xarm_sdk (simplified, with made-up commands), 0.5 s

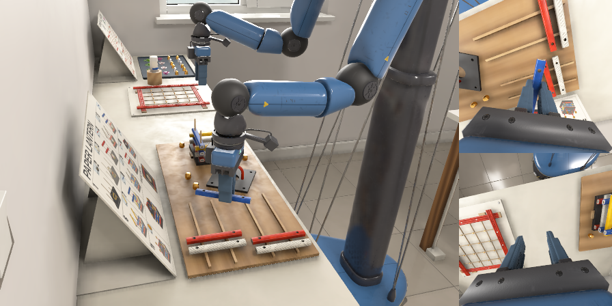R 451 -343 169, 1 0 -100, 0 100 0, 45. L 521 303 113, 1 1 -100, 48 88 1, 15. Base. Camera 721 1027 611, -24 -85 -47, -97 25 3
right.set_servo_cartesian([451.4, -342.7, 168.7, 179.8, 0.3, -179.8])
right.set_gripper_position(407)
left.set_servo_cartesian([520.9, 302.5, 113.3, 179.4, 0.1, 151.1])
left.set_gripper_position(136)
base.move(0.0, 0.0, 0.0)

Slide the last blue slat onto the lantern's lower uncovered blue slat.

right.set_servo_cartesian([451.2, -342.6, 168.9, 179.8, 0.3, -179.8])
left.set_servo_cartesian([494.0, 199.8, 126.3, 180.0, 0.1, 130.1])
left.set_gripper_position(83)
base.move(0.1, -0.1, 0.0)
